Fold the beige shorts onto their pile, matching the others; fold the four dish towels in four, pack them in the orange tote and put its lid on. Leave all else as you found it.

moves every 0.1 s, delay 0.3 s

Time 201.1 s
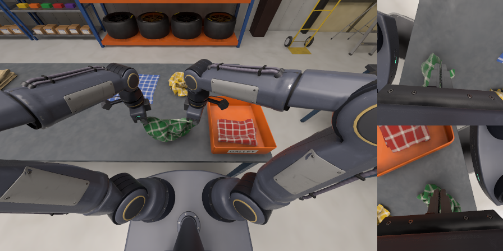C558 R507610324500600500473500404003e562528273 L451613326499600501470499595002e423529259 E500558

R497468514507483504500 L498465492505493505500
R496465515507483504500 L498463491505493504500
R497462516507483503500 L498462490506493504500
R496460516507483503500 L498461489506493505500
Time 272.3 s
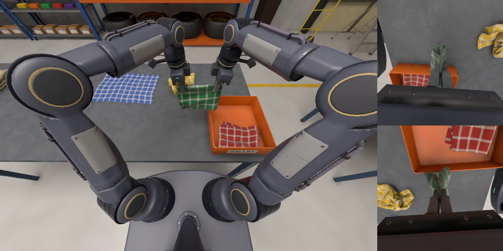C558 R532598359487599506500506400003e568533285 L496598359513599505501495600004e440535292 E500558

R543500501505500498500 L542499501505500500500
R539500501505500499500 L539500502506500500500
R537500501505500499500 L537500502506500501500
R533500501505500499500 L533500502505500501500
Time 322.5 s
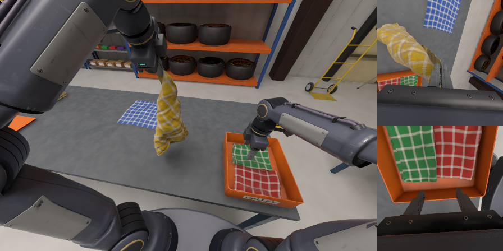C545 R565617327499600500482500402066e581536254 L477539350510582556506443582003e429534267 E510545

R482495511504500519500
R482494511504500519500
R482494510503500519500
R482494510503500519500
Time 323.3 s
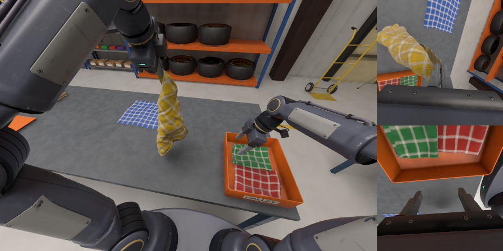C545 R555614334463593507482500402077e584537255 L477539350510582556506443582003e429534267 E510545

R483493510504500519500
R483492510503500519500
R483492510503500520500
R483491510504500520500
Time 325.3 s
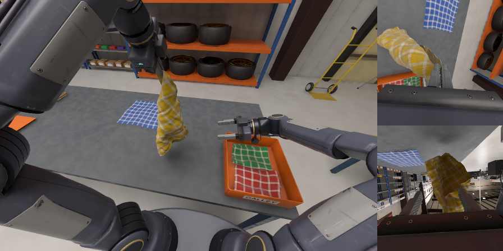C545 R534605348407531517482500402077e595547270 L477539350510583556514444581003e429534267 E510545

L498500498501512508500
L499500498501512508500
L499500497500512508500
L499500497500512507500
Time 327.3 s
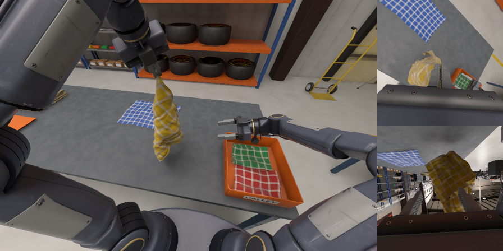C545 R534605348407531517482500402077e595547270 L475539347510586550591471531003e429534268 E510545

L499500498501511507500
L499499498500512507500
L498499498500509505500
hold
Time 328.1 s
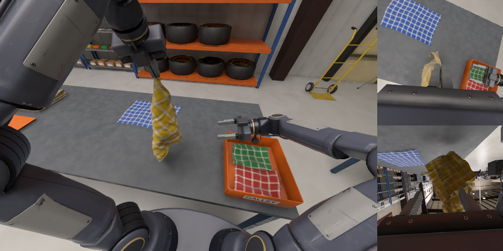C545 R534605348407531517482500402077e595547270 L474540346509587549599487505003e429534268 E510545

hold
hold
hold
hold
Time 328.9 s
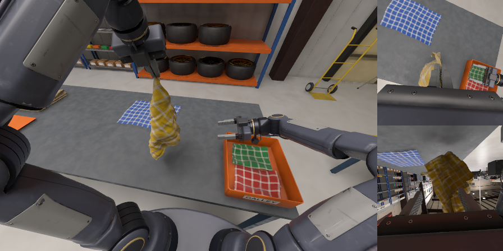C545 R534605348407531517482500402077e595547270 L474540346509587549599487505003e429534268 E510545

hold
hold
hold
hold
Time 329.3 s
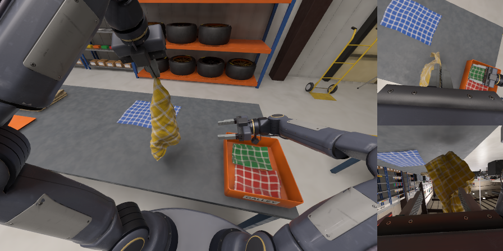C545 R534605348407531517482500402077e595547270 L474540346509587549599487505003e429534268 E510545

hold
hold
hold
hold
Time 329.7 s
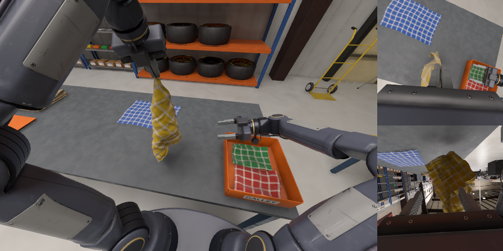C545 R534605348407531517482500402077e595547270 L474540346509587549599487505003e429534268 E510545

hold
hold
hold
hold
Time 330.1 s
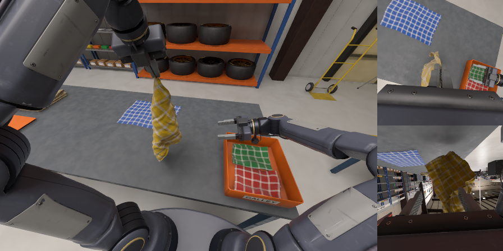C545 R534605348407531517482500402077e595547270 L474540346509587549599487505003e429534268 E510545

hold
hold
hold
hold
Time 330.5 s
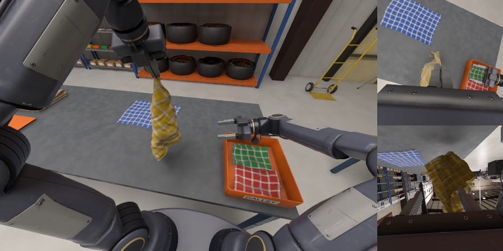C545 R534605348407531517482500402077e595547270 L474540346509587549599487505003e429534268 E510545

hold
hold
hold
hold
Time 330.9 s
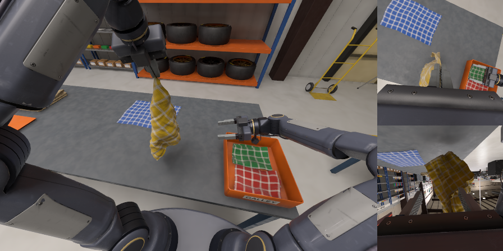C545 R534605348407531517482500402077e595547270 L474540346509587549599487505003e429534268 E510545

L502500498497501497500
L503500498494503494500
L504500498492504493500
L504500498492504493500
L504500498492504493500
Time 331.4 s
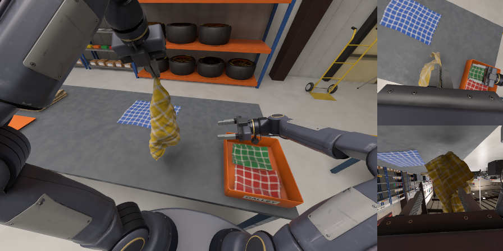C545 R534605348407531517482500402077e595547270 L474540346511587547599485505003e429534268 E510545

L503500498492504492500
L504500498493504492500
L504500498492504492500
L504500498492504493500
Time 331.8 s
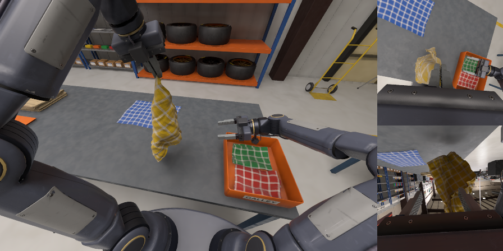C545 R534605348407531517482500402077e595547270 L476540346522591536597476502003e431533271 E510545

L504499498492504493500
L504499498492503492500
L503499498492503492500
L503500498492504492500
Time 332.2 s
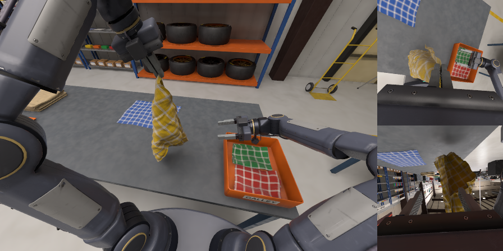C545 R534605348407531517482500402077e595547270 L478540346534591524594465499003e433533274 E510545

L504499498493504493500
L504499498493504493500
L504499497492504492500
L503499498492504492500
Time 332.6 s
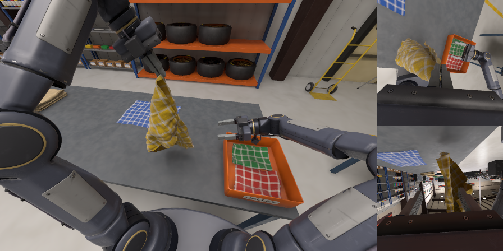C545 R534605348407531517482500402077e595547270 L479540345544589512590455500003e434534278 E510545

L503498498493503493500
L502498498495502496500
L501499498498501498500
hold
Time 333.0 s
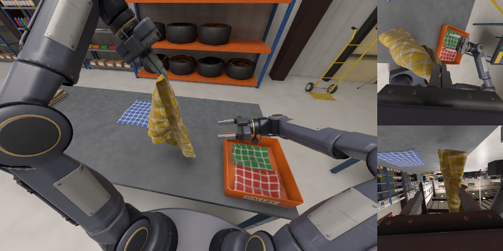C545 R534605348407531517482500402077e595547270 L481540345554584499584446500003e435535282 E510545

hold
hold
hold
hold
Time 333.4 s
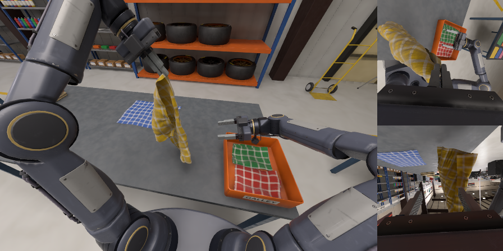C545 R534605348407531517482500402077e595547270 L482540345557582495582443501003e435535284 E510545

hold
hold
hold
hold
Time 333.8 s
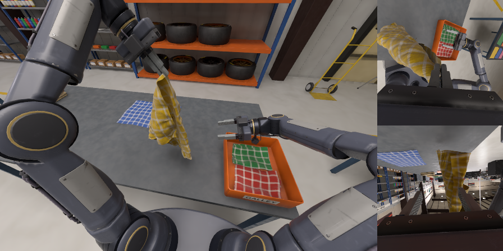C545 R534605348407531517482500402077e595547270 L482540345557582495582443501003e435535284 E510545

hold
hold
hold
hold
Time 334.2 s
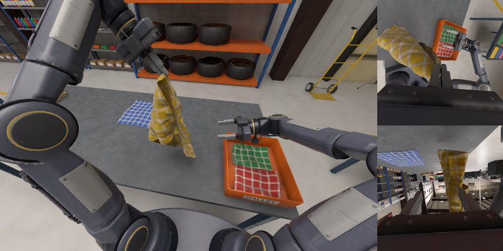C545 R534605348407531517482500402077e595547270 L482540345557582495582443501003e435535284 E510545

hold
hold
hold
hold
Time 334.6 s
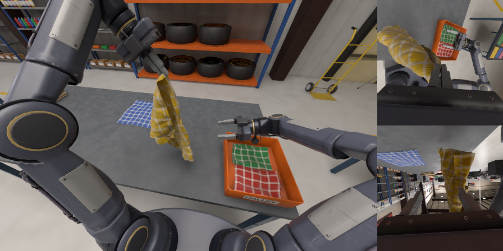C545 R534605348407531517482500402077e595547270 L482540345557582495582443501003e435535284 E510545

hold
hold
hold
hold
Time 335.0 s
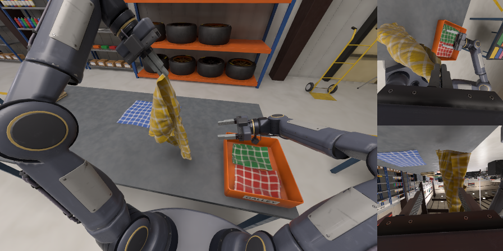C545 R534605348407531517482500402077e595547270 L482540345557582495582443501003e435535284 E510545

hold
hold
hold
hold
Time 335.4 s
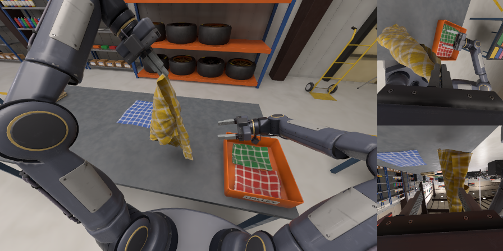C545 R534605348407531517482500402077e595547270 L482540345557582495582443501003e435535284 E510545

hold
hold
hold
hold
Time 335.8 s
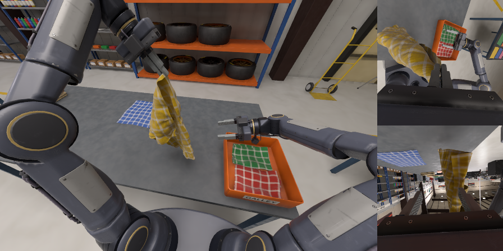C545 R534605348407531517482500402077e595547270 L482540345557582495582443501003e435535284 E510545

hold
hold
hold
hold
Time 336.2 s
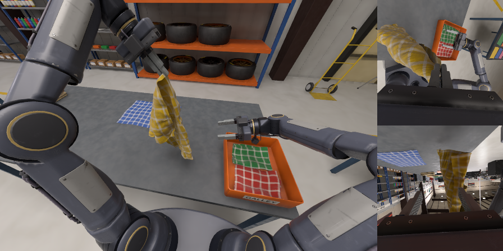C545 R534605348407531517482500402077e595547270 L482540345557582495582443501003e435535284 E510545

hold
hold
hold
hold
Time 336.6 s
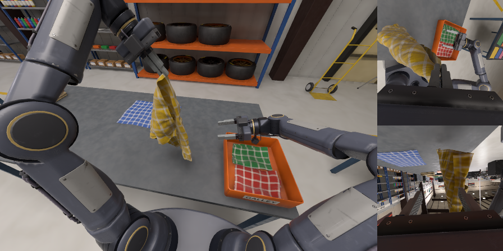C545 R534605348407531517482500402077e595547270 L482540345557582495582443501003e435535284 E510545

hold
hold
hold
hold
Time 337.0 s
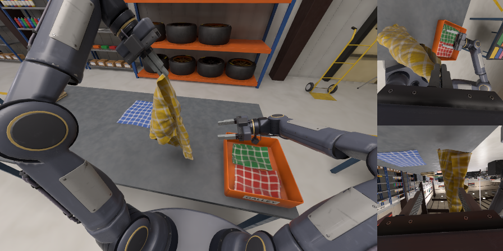C545 R534605348407531517482500402077e595547270 L482540345557582495582443501003e435535284 E510545

hold
hold
hold
hold
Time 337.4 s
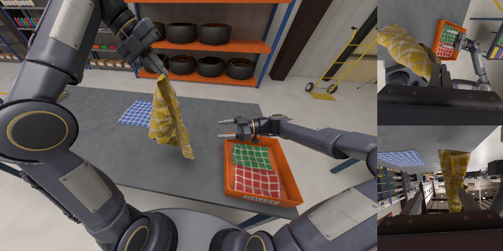C545 R534605348407531517482500402077e595547270 L482540345557582495582443501003e435535284 E510545

hold
hold
hold
hold
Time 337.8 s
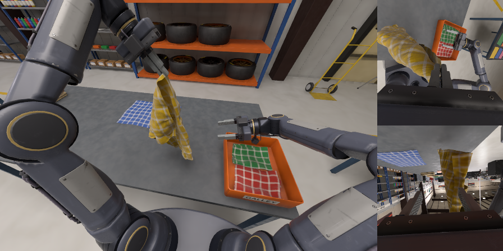C545 R534605348407531517482500402077e595547270 L482540345557582495582443501003e435535284 E510545

hold
hold
hold
hold
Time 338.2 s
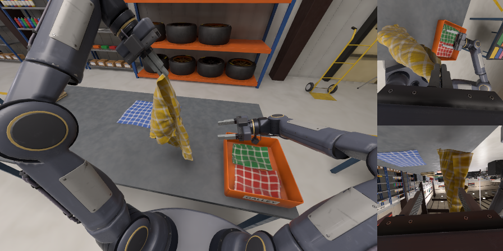C545 R534605348407531517482500402077e595547270 L482540345557582495582443501003e435535284 E510545

hold
hold
hold
hold
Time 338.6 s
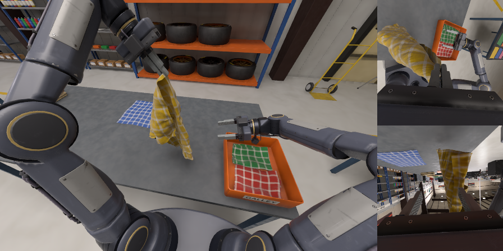C545 R534605348407531517482500402077e595547270 L482540345557582495582443501003e435535284 E510545

hold
hold
R494500494500502500489 L500500500500497500500
R489501488500504500500 L500501501500495500500
R486500484500505500500 L500501501500494500500
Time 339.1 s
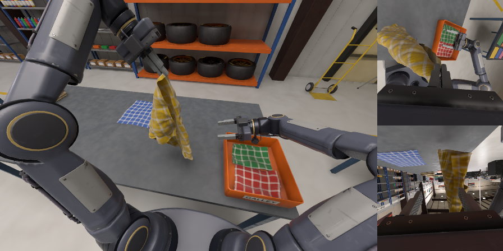C545 R534605348407531517482500402077e595547270 L482540345557582495582443501003e435535284 E510545

R487501485500505500500 L500501501500494500500
R487501485500505500500 L500501502500493500500
R487501485500505500500 L500501503500493500500
R487501485500505500500 L500501502500494500500
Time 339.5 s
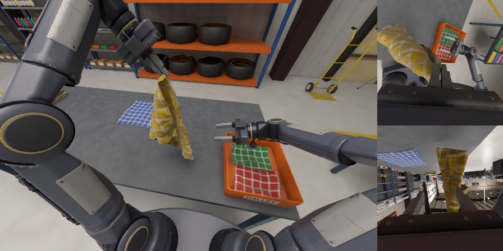C545 R529605344408531522477500403066e594545266 L482540346557582499582443507003e435535283 E510545

R487501485500505500500 L500501502500494500500
R487501485500505500500 L500501502500494500500
R488501485500505500500 L500501502501493500500
R487501485500505500500 L500501502501493500500
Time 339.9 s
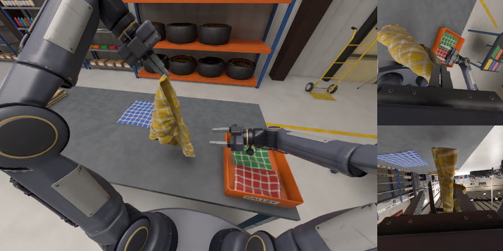C545 R524606338409531529469500405066e592542260 L482541347557582504581443514003e434535281 E510545

R487500485500505500500 L500501502500494499500
R487500485500505500500 L500501503500494500500
R488501486500505500500 L500501502500494500500
R492501491 L500500500500496500500
